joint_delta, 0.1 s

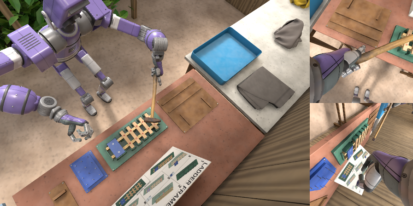R joints 17 118 1 129 -10 -33 37, 581 -323 947, 85 -47 -26, 45 88 -11, 3, tips 18 33 106, 18 60 107, 6 43 74, -10 40 67. L joints 94 39 -32 98 73 -112 90, 539 163 883, -31 -64 -71, -61 -44 66, 0, tips 64 -96 79, 22 -38 64, 5 -43 53, -12 -40 52. Torso joints 272. Base. Camera 896 -287 1770, -23 36 -90, 75 66 8

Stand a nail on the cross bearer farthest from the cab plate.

R454532513502545422580501t500500500i500500500m500500500r500500500 L494504507506502509498500t500501501i500500496m500498499r500499499 B500500500
